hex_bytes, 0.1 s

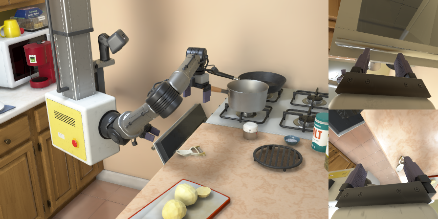R 117 618 1615, 0 100 0, 73 0 -68, 94. L -84 1012 2053, 87 32 -38, 39 1 92, 62. Base. Camera 1727, -1 39 92, 100 3 0

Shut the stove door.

8008008008008008000007AA7FC8A2800800800572800800800
